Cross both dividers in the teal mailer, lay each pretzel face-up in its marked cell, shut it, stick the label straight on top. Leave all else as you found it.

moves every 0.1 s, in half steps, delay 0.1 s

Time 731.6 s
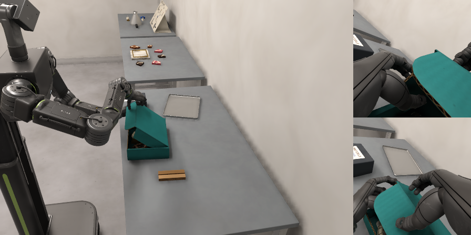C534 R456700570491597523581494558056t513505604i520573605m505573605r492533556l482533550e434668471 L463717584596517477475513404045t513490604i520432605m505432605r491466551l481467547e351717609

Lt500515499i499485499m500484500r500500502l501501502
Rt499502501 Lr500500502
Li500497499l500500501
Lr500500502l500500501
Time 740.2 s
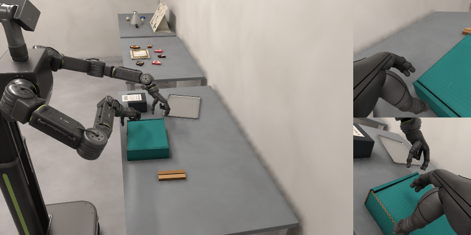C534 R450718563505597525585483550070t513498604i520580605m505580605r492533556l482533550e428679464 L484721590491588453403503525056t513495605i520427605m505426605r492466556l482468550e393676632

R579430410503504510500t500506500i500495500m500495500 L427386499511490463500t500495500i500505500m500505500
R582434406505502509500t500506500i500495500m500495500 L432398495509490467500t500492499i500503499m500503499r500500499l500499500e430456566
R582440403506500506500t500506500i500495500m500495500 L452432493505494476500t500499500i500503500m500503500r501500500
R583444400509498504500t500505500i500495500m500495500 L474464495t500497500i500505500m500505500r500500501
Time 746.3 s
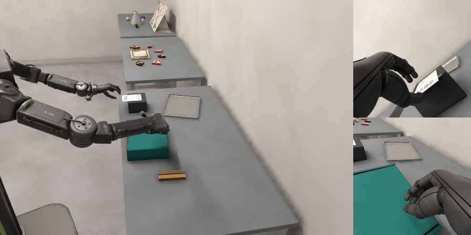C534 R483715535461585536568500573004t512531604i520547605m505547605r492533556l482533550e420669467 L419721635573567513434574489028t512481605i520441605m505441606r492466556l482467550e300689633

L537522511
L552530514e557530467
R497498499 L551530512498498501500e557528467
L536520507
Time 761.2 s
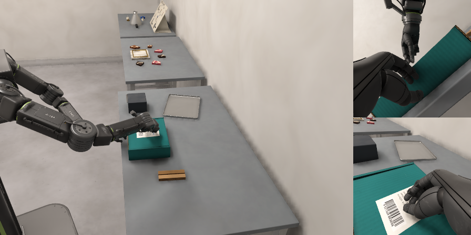C534 R473724550461584536568500574004t512531604i520547605m505548605r492533556l482533550e418674468 L440737549573568509432573497020t513477604i520445605m505444605r491466555l482467550e340701595

R513522483
R463516489e494508457
R426510488
R401510486
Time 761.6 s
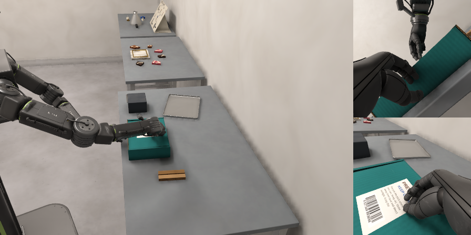C534 R477726547461585537568499574003t512531604i520547605m505547604r492533556l482533550e419674475 L440737549573568509432573497020t513477604i520445605m505444605r491466555l482467550e340701595

R392510486
R389510488
R407508492m500501502
R437508495
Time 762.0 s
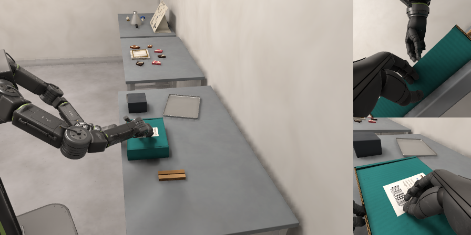C534 R462727545462585537568499573003t512531604i520547605m505546604r492533556l482533550e416674458 L440737549573568509432573497020t513477604i520445605m505445605r491466555l482467550e340701595

R466506497
Lm500499500
Rm501503502
Rm501503503
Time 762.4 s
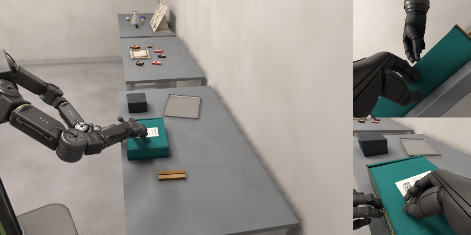C534 R457727544462585537568499573003t512531604i520547605m505546604r492533556l482533550e414673453 L440737549573568509432573497020t513477604i520445605m505445605r491466555l482467550e340701595

hold
R491498501t500496500i500504500m500508503 L491496505t500504500i500496500m500495501
R493468500t500491500i500510500m501515502 L467484515t500509500i500491500m500488500
R488438491t500485500i500515500m500523501 L442470532t500514500i500486500m500481500
R471424466t500482500i500517500m499523499e492454447 L436448556t500517500i500483500m500482500e456486584
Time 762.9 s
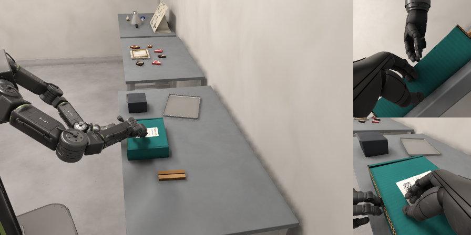C534 R456725544461585536568500574016t512526604i520553605m506555607r492533556l482533550e414673452 L438736550573568509432573497031t513482604i520439605m505438605r491466555l482467550e340701596

R448432435t500481500i500518500m499517498e475448417 L443432577t500519500i500482500m500484500e457470597
R431448410t500481500i500518500m499513499e459444399 L458420590t500519500i499482500m500485500e461456599
R424458398t500481500i500518500m500513500 L466418596t500515499m500487500e459450596
R421464393t501483499i500514500m500514500 L470418599i500492499e457446592
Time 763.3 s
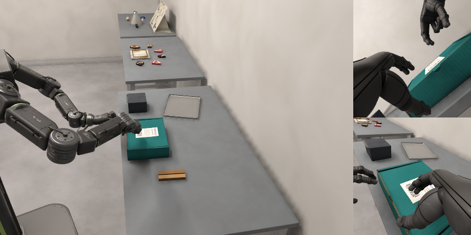C534 R449715534462585536568499573060t512504605i520575606m505577605r492533556l482533550e411665441 L429726562573568509432573497076t513505605i520416606m505416606r491466555l482467550e332698611

R421464393 L469416602t500504499e452442588
R420466394i500505499 L469416602e449438583
R425466403i500503499m500502500 L470422596e452440572
R445476430 L478444566
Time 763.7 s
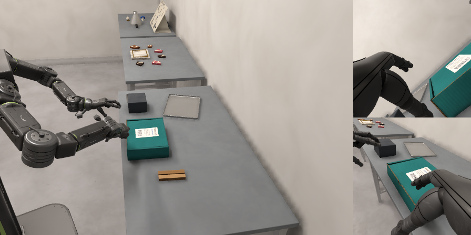C534 R437709516462585537568499573081t513490604i520588605m505589605r492533556l482533550e400654425 L424713578573568509432573497081t513511603i520412605m505411606r491466555l482467550e325689625

Rt500499500
hold
L500498504
L499500503
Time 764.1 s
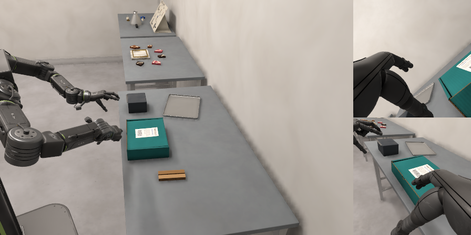C534 R432707510461585536568499573081t513489603i520589604m505590605r492533556l482533550e394648418 L422707584573568509432573497081t513511603i520412605m505410606r491466555l482467550e320683631

R496498500
hold
hold
hold
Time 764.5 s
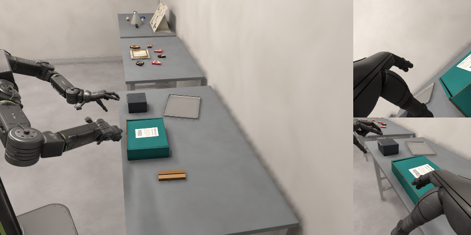C534 R432707510461585536568500574081t513489603i520589604m505590605r492533556l482533550e393648418 L422707584573568509432573497081t513511603i520412605m505410606r491466555l482467550e320683631

hold
hold
hold
hold
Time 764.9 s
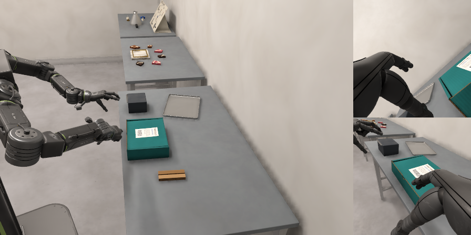C534 R432707510461585536568500574081t513489603i520589604m505590605r492533556l482533550e393648418 L423707584573568509432573497081t513511603i520412605m505410606r491466555l482467550e320683631

hold
hold
hold
hold
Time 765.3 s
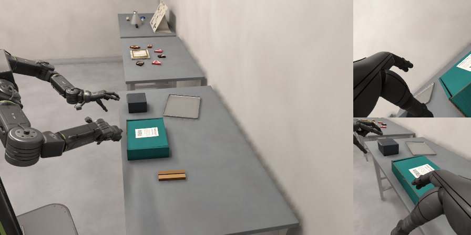C534 R432707510461585536568500574081t513489603i520589604m505590605r492533556l482533550e393648418 L423707584573568509432573497081t513511603i520412605m505410606r491466555l482467550e320683631

done
